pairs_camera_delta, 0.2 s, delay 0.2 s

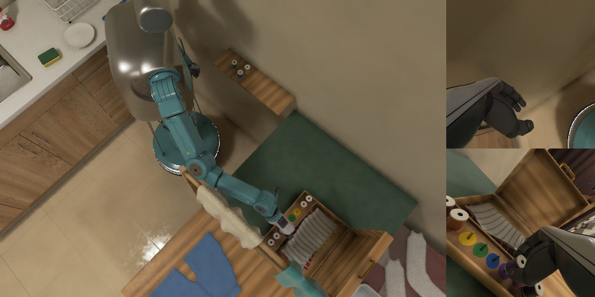R 254 338 1307, 8 44 90, 71 60 -36, 20, tips 15 25 124, 21 60 126, 4 62 125. L -190 -457 2014, -15 58 80, -57 61 -55, 30, tips 15 -24 124, 21 -69 125, 4 -69 125. Base. Camera 2226, -6 -35 -94

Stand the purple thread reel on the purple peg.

R: position x=+0 y=+3 z=+7 rotation rx=+0.0 ry=+0.1 rz=+0.0 grip=-15 thumb thumb_x=+2 thumb_y=+10 thumb_z=-2 index index_x=-1 index_y=-9 index_z=-3 middle middle_x=+0 middle_y=-1 middle_z=-1 | L: position x=+0 y=+0 z=+0 grip=+1 thumb thumb_x=+0 thumb_y=+0 thumb_z=+0 | base forward=+0 left=+0 turn_left=+0.0
